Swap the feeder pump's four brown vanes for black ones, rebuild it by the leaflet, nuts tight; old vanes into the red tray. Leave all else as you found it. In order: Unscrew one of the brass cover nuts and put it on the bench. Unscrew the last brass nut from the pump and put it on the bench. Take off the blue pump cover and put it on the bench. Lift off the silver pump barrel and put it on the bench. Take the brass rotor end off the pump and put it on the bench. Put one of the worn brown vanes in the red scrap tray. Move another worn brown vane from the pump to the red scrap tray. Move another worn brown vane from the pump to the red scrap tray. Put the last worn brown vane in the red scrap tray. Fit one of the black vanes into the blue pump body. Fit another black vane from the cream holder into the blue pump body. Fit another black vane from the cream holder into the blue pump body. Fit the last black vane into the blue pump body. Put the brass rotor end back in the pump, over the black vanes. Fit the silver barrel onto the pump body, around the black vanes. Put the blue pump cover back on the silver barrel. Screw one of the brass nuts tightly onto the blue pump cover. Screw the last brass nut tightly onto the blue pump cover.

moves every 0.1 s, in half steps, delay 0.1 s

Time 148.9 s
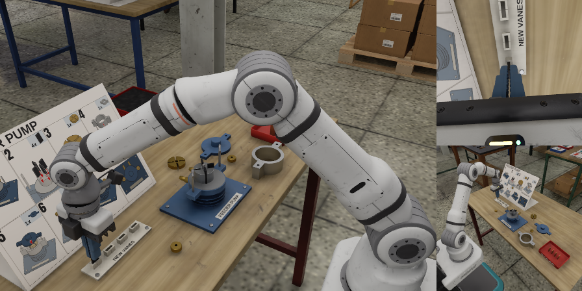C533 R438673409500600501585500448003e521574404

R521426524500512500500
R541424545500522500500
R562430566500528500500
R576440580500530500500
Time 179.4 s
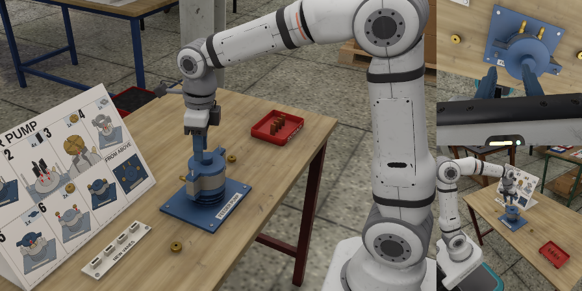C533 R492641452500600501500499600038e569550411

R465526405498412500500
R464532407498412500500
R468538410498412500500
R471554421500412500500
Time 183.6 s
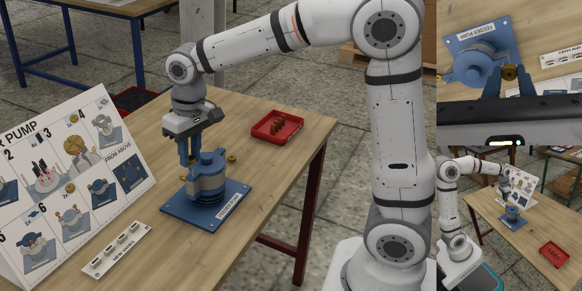C533 R489640450499600500435500424024e567550411

R504496511
hold
hold
hold
hold
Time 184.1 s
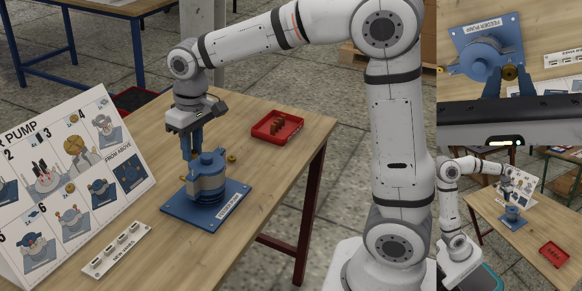C533 R489639451500600501437501422024e567550412

hold
R500520498
R500538498
R500542500
R500532500500500502500
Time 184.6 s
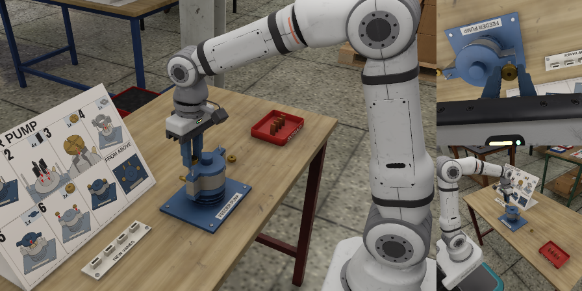C533 R489645451500600501437501422024e565551413

R502520500
R500514500
R500512500
R500514498
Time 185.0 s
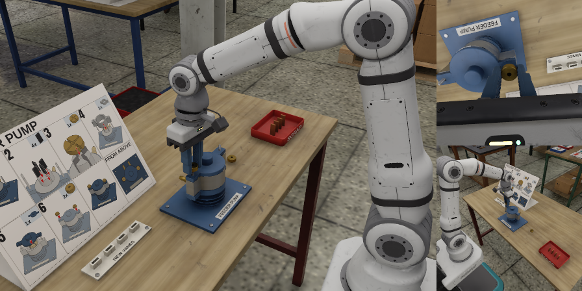C533 R489649451499600501437500422024e564551413

R502512500
R502512500
hold
R502506499
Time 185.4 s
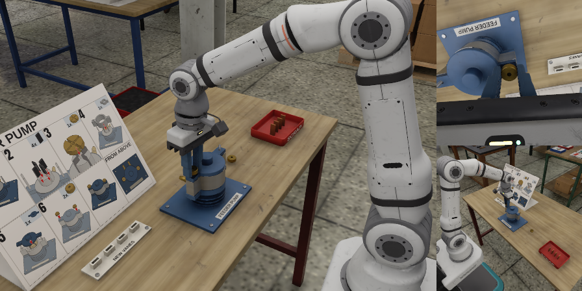C533 R489650451499600501437500422024e564551413

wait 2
R502506499499546498500
R502506499499592498500
R502506499498616500500
R502506499500620500500
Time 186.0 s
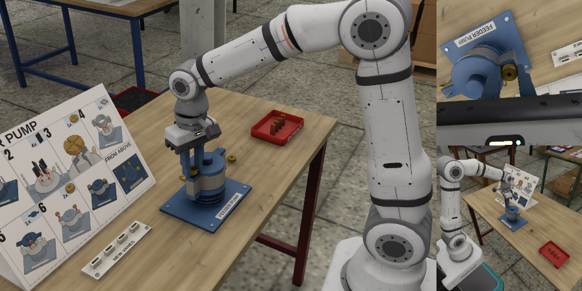C533 R489650451499600501412500453024e564551413

R502506499500620500500
R502506499498618500500
R502506499498618500500
R502506499498620500500
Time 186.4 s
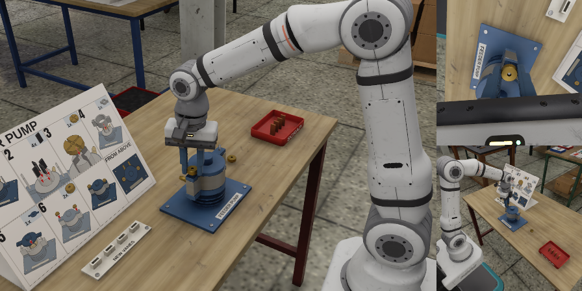C533 R489651451499600501406499534024e564551413

R502506499498620500500
R502506499498620500500
R502506499498620500500
R502506499499618498500
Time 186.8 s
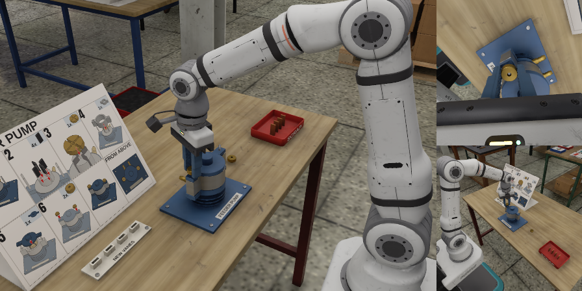C533 R489651451499600501463499593024e564551413

R502506499499618498500
R502506499498620500500
R502504499500620500500
R500504500500620500500
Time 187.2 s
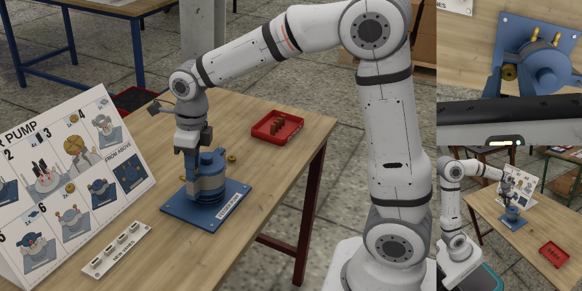C533 R489651451499600501544500590023e564551413

R500504500498618500500
R500504500498618500500
R502504500500620500500
R502504500500620500500
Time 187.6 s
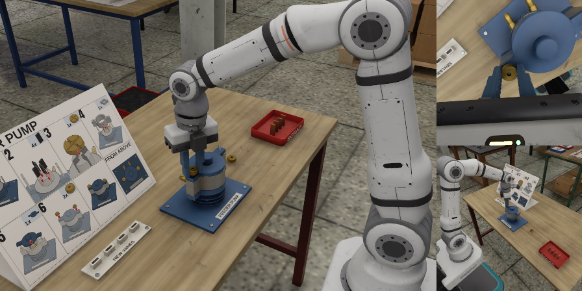C533 R489651451499600501596500528023e564551413

R502504500498620500500
R502504500498618500500
R502504500500618500500
R502504500500620500500
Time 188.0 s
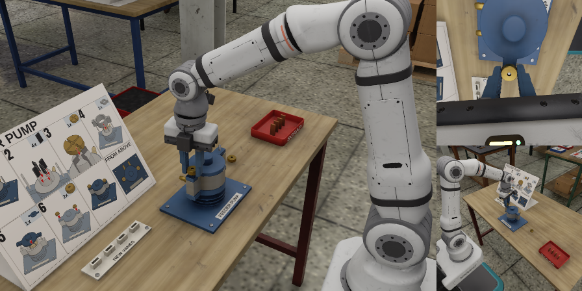C533 R489651451500600501585501447023e563552414

R502504500500620500500
R502504500500620500500
R502504500500618500500
R502504499500612500510
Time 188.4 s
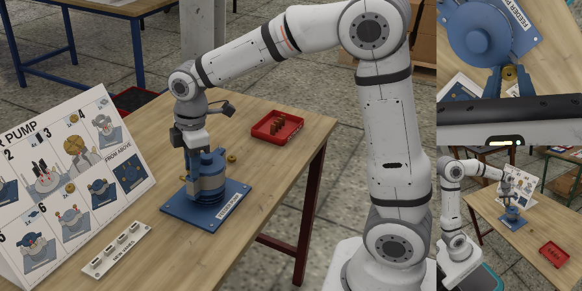C533 R489651451500600501517501402023e563552414

R502504499500574500500
hold
hold
hold
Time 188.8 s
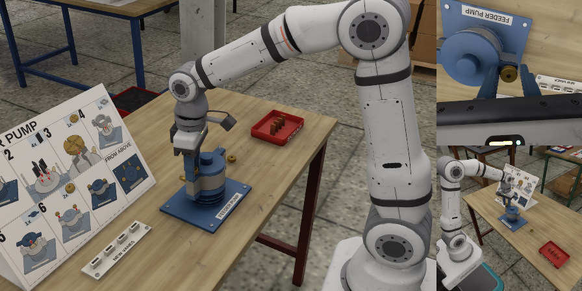C533 R489651451500600501475501403033e563552414

hold
R500500500500454500500
R500500500500408500500
R500500500500384500500
R500498500500382500500
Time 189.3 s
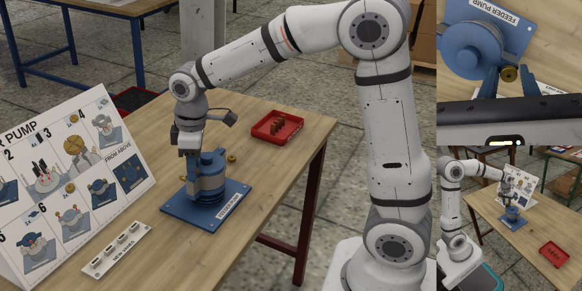C533 R489651451500600501516501401033e563552414

R502498500500382500500
R502500500500382500500
R500500500500382500500
R500500500500382500500
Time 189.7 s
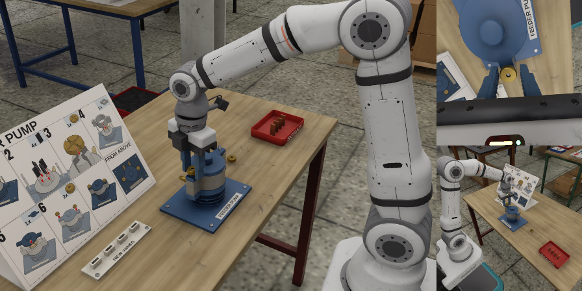C533 R489651451500600501584501446033e564552413

R500500500500382500500
R500500500500382500500
R500500500500382500500
R500500500500382500500
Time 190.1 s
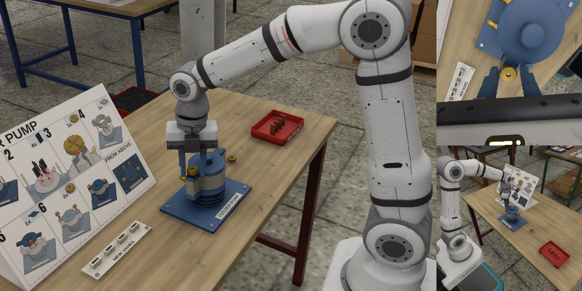C533 R489651451499600501596501526033e564552414

R500500500500384498500
R500500500500384498500
R500500500500382500500
R500500500500382500500
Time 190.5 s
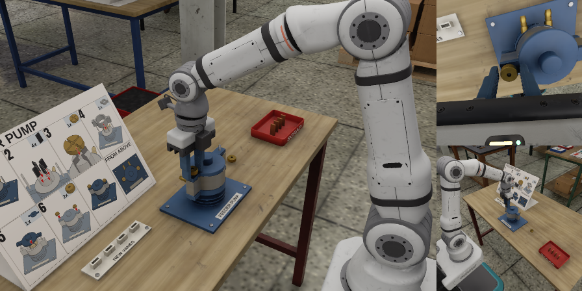C533 R489651451500600501545499589033e563552414

R500498500500382500500
R500500500500382500500
R500500500500382500500
R502500500500382500500
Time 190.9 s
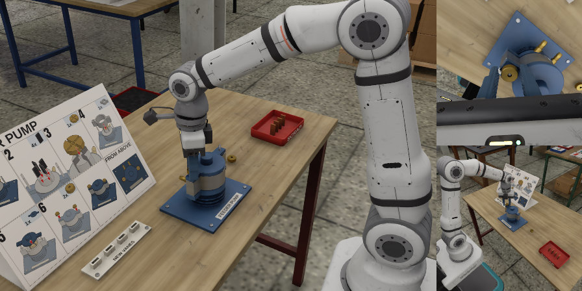C533 R489651451500600500464500593033e563552414

R500500500500382500500
R500500500500382500500
R500498500500382500500
R500498500500382500500
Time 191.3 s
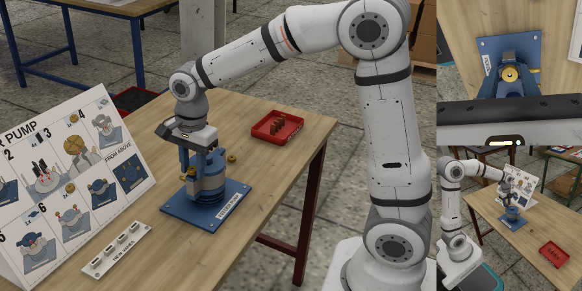C533 R489651451500600500407500536033e563552414

R500500500500382500500
R500500500500382500500
R500500500500384502500
R500500500500390502500
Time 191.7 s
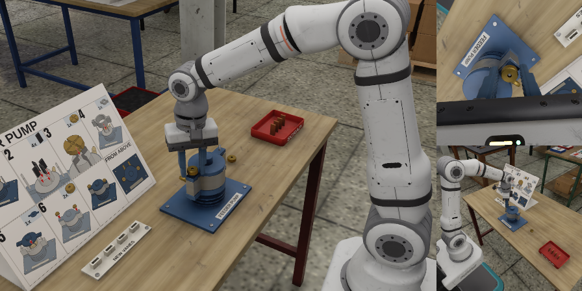C533 R489651451500600500411500454033e563552414

R502500500500428500500
hold
R500500500500496500500
R500500500500500500467
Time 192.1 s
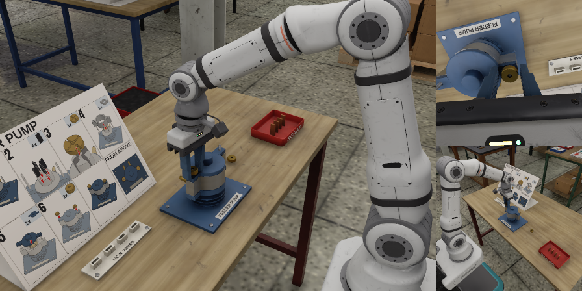C533 R489651451500600500438500422033e563552414

hold
hold
hold
hold
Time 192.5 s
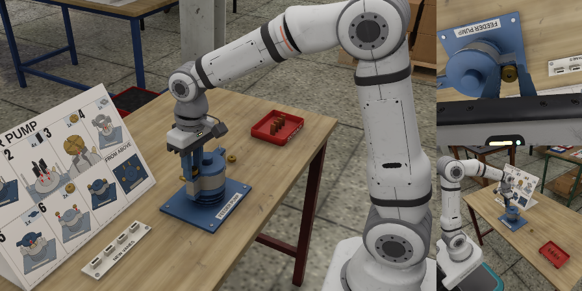C533 R489651451500600500438500422024e563552414

hold
R500498500500508500500
R500498500500548500500
R500498500500590500500
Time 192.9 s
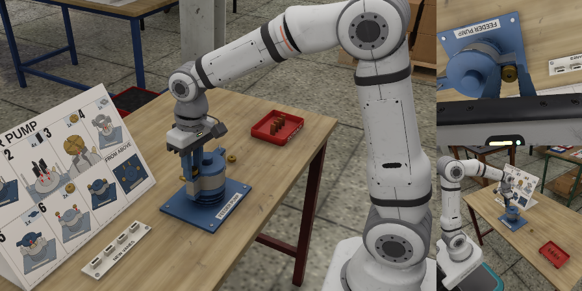C533 R489651451500600500428500430024e563552414

R500498500500612500500
R500498500500616500500
R502498500502618500500
R502498500500618500500
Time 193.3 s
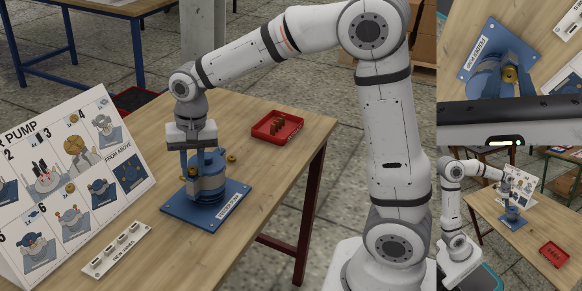C533 R489651451500600501400500504024e563552414

R502498500500618500500
R502498500500618500500
R502498500500618500500
R502498500500618500500
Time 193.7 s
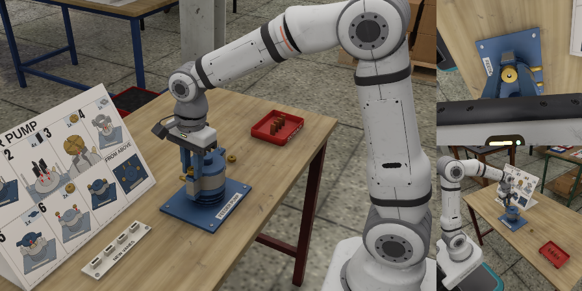C533 R489651451500600501436499577024e563552414

R502498500500618500500
R502498500500618500500
R504498499500618500500
R504498499500618500500
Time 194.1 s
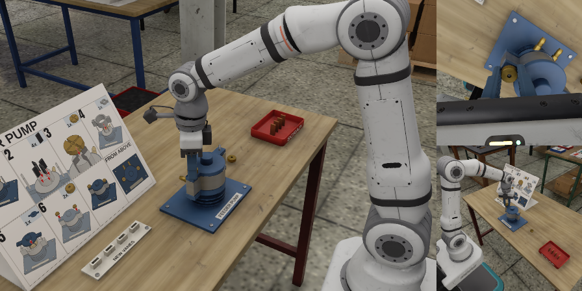C533 R489652451499600501515499599024e563552414

R502498499500618500500
R502498499500618500500
R500498500500618500500
R500498500500618500500
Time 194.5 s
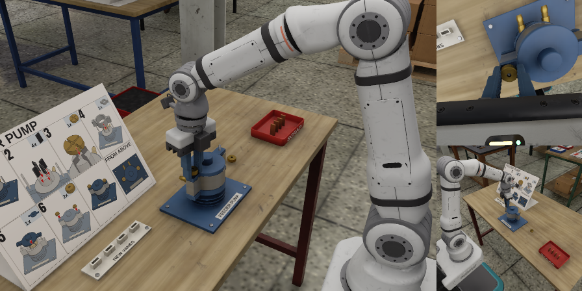C533 R489652451500600501583500555023e563552414

R502498500500618500500
R502498500500618502500
R502498500500618502500
R502498500500618500500
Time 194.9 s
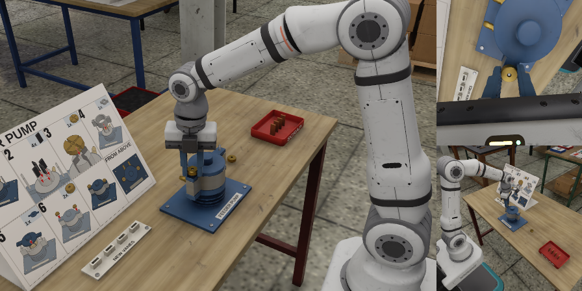C533 R489652451500600501597500475023e563552414

R502498500500618500500
R502498500500618500500
R502498500500618500500
R502498500500618502500
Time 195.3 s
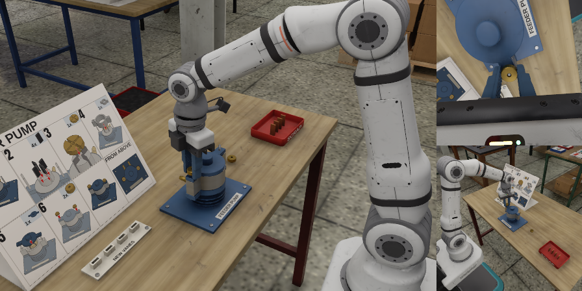C533 R489652451500600501546501411023e563552414

R502498500500618500500
R502498499500610500510
R502498499500570500500
R502498499500528500500
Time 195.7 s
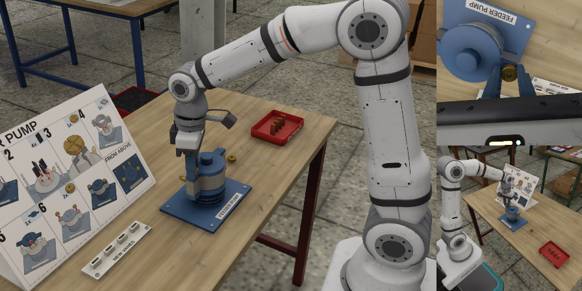C533 R489652451500600501477500403027e563552414

hold
hold
hold
R500498500500454500500
R500498500500408500500
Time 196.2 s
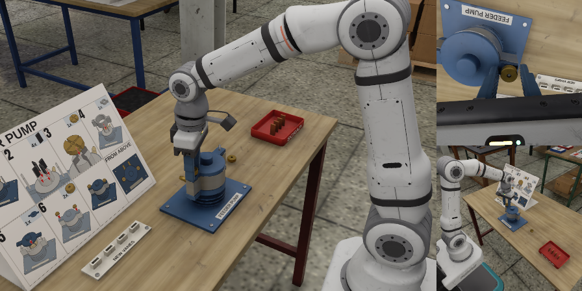C533 R489651451500600501477501403033e563552414

R500500500500384500500
R500500500500382500500
R500500500500382500500
R500500500500382500500
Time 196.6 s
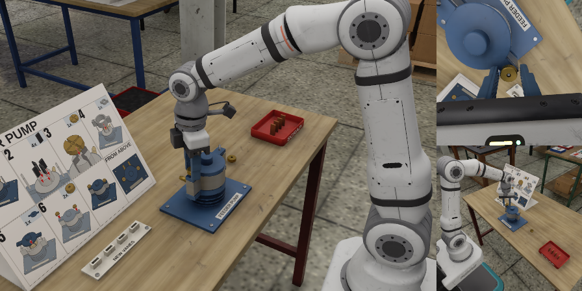C533 R489651451500600501555501416033e563552414

R502500500500382500500
R502500500500382500500
R500498500500382500500
R500498500500382500500
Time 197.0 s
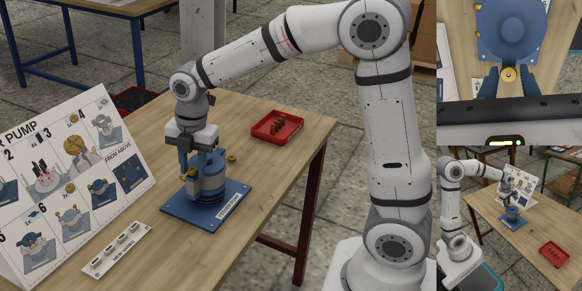C533 R489651451500600501599501485033e563552414

R500500500500382500500
R500500500500382500500
R500500500500382500500
R500500500500382500500
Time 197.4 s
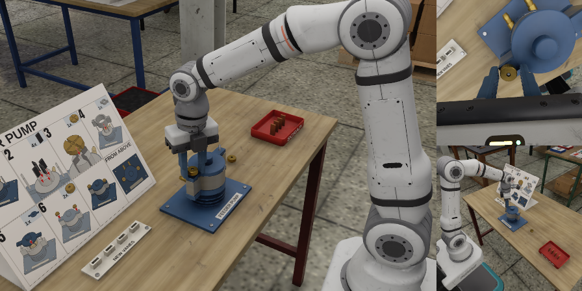C533 R489651451499600501577500563033e563552414

R500500500500382500500
R500500500500382500500
R500500500502384500500
R500500500502384500500
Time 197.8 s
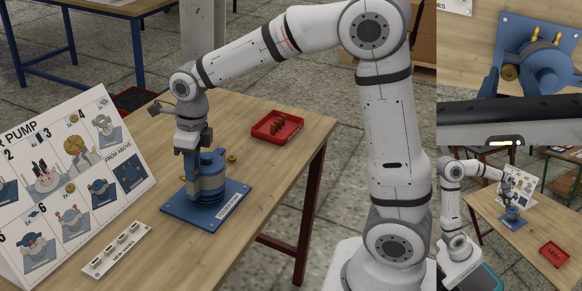C533 R489651451499600500505500600033e563552414

R500498500500382500500
R500498500500382498500
R500500500500382500500
R500500498500382500500
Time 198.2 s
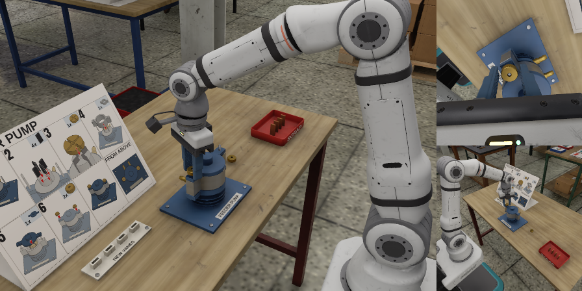C533 R489651451500600501429499571033e563552414

R502500500500382500500
R500500500502382500500
R500500500500382500500
R500500500500382500500
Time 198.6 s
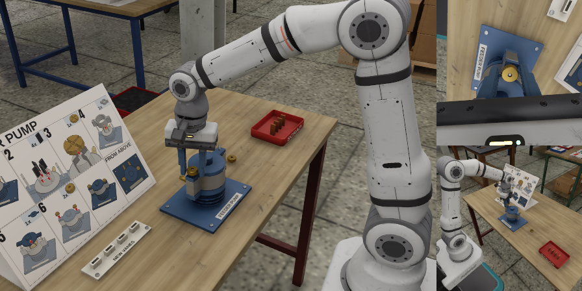C533 R489651451500600501400500495033e563552414

R500500500500382500500
R500498500500390500500
R500498500500430500500
R500500500500472500500
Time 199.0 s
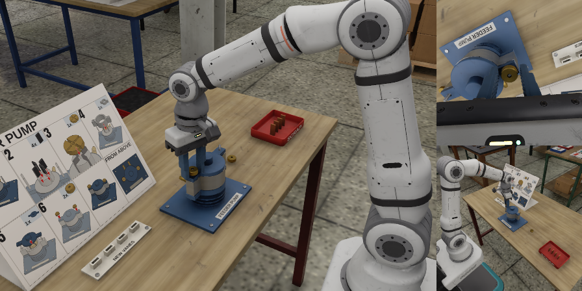C533 R489651451500600501434501425033e563552414

hold
R500500500500500500467
hold
hold
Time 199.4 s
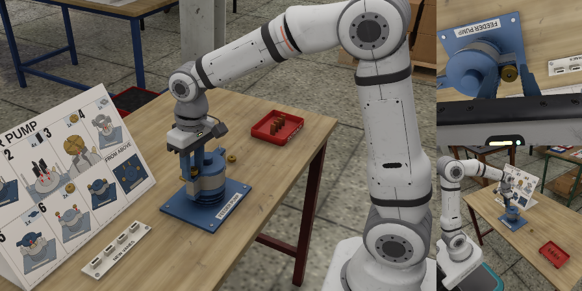C533 R489651451500600501438501422033e563552414

hold
hold
hold
R500500500500508500500
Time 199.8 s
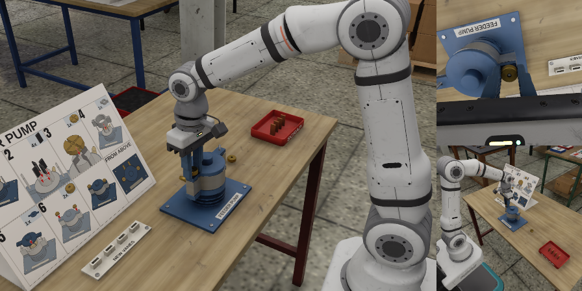C533 R489651451500600501437501422025e563552414

R500500500500546500500
R502500500500588500500
R502500500500612500500
R502498500500618500500
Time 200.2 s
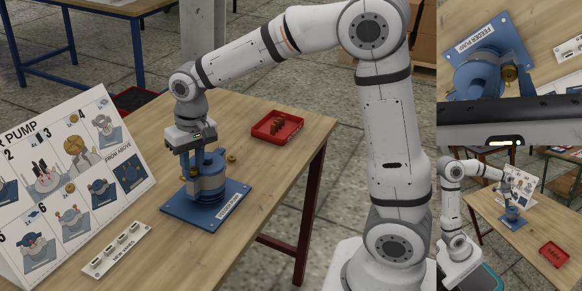C533 R489651451500600501407500463025e563552414

R502498500500618500500
R502498500500618500500
R502498500500618500500
R502498500500618500500
